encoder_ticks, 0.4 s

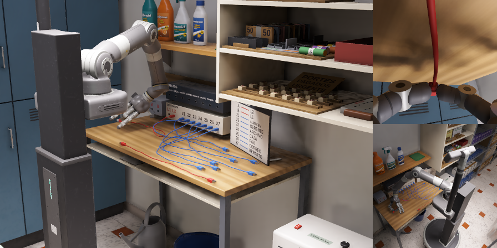R joints -21 71 11 74 -121 -68 -13, 488 451 844, -48 53 -69, -83 -54 16, 5, tips 0 -17 158, 30 104 172, 0 12 160, -30 98 175. Torso joints 851. Camera -931 -1673 1544, 63 72 -27, 75 -66 0
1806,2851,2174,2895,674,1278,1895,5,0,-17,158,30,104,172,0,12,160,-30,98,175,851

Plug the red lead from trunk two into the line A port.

1874,2704,2200,3170,847,1538,1880,0,0,-5,151,30,98,175,0,-5,150,-30,94,177,851
